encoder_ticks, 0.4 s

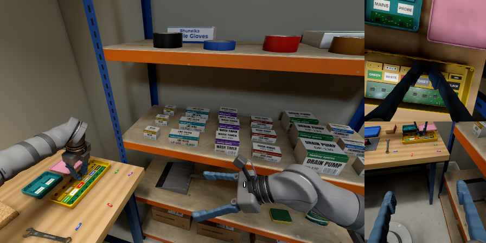R joints 32 63 -41 137 -122 53 -22, 438 -101 152, 39 74 -54, 91 -40 11, 124. L joints 77 39 -82 63 -145 103 62, 677 391 26, 9 22 -97, 93 -37 1, 16. Camera 110 -8 602, 86 -8 -50, -9 -100 0
2412,2769,1586,3612,655,2648,1794,124,2926,2486,1109,2769,398,3223,2752,16

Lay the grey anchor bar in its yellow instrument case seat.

2412,2768,1586,3612,655,2648,1793,124,2927,2484,1108,2761,400,3225,2745,31
